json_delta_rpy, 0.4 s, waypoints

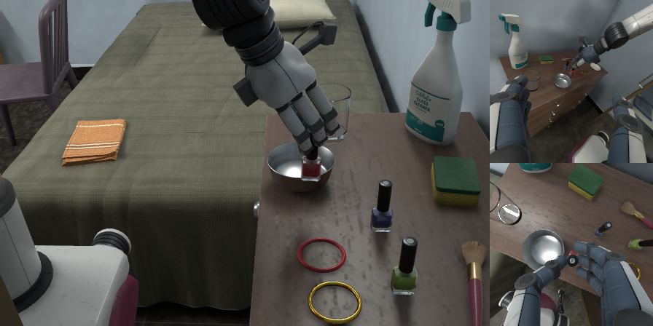R 646 -52 140, 41 17 -90, 47 -88 5, 14, tips 0 -16 144, 23 13 146, 0 16 147, -23 13 146. L 432 220 298, 63 -67 -39, -63 -73 25, 126, tips 0 76 145, 23 -74 147, 0 -74 147, -23 -74 147. Camera 620 -688 503, -9 83 -55, 100 7 -6

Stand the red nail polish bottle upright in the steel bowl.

{"right": {"position": {"x": -5.8, "y": 73.3, "z": -2.5}, "rotation": {"roll": 0.0, "pitch": 0.3, "yaw": 0.9}, "grip": 0.00, "thumb": {"thumb_x": 0.0, "thumb_y": 2.7, "thumb_z": -0.9}, "index": {"index_x": 0.0, "index_y": -0.2, "index_z": 0.0}, "middle": {"middle_x": 0.0, "middle_y": -3.1, "middle_z": -1.2}, "ring": {"ring_x": 0.0, "ring_y": -0.2, "ring_z": 0.0}}, "left": {"position": {"x": 0.1, "y": 0.3, "z": -0.1}}}
